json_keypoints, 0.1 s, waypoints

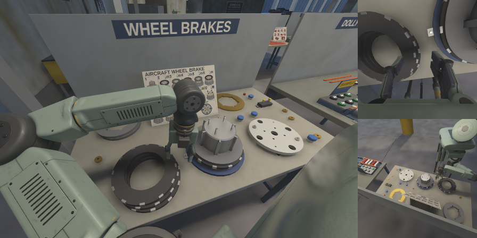R 454 -205 102, 4 8 -100, -52 -85 -9, 65. Base. Head -34 40. Camera 226 -48 507, 63 -43 -64, -56 -83 0
{"arm": {"points": [448.9, -214.1, 221.3, 476.4, -168.7, 105.5, 431.9, -241.1, 98.0]}, "base": [0.0, 0.0, 0.000], "head": [-0.599, 0.699]}

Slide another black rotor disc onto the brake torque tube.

{"arm": {"points": [488.3, -189.0, 201.3, 503.1, -138.4, 85.4, 479.0, -220.0, 78.1]}, "base": [0.3, -0.1, 0.000], "head": [-0.583, 0.699]}
